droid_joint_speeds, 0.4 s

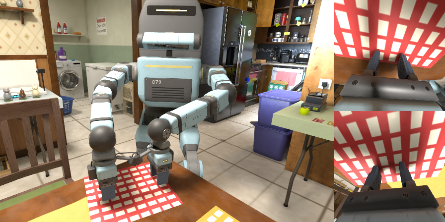R joints 85 1 -102 21 -80 81 -99, 847 -152 762, 0 0 -100, 87 49 0, 46. L joints 85 0 -98 46 92 -81 -16, 760 3 762, 0 0 -100, -87 -49 0, 45. Torso joints 118. Camera 1374 54 1192, -95 -4 -30, -5 100 2

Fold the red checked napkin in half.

[-0.04, -0.04, 0.00, -0.09, 0.00, -0.02, -0.05, 0.51, -0.03, -0.01, 0.00, -0.03, -0.02, 0.02, -0.02, 0.52, 0.000]
